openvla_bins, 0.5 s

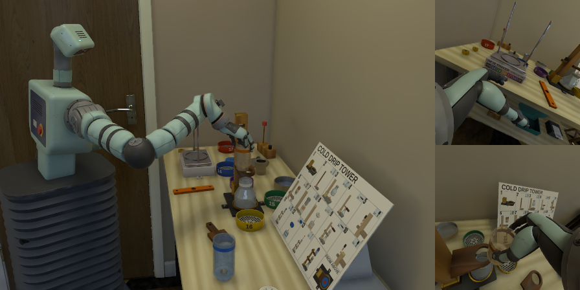R 89 8 1455, 24 71 67, 83 20 -51, 33, tips 12 9 104, 12 70 105, 6 38 53. L -323 60 1835, 59 61 -53, -74 13 -66, 81, tips 13 10 103, 18 -89 104, 3 -90 105. Base. Camera 1570, 0 -94 -35

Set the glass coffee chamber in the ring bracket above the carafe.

139 130 152 129 115 124 56 128 128 128 128 128 128 128 128 128 128 128 128 128 128 128 255 128 128 128 128 128 128 128 128 128 128 128 128
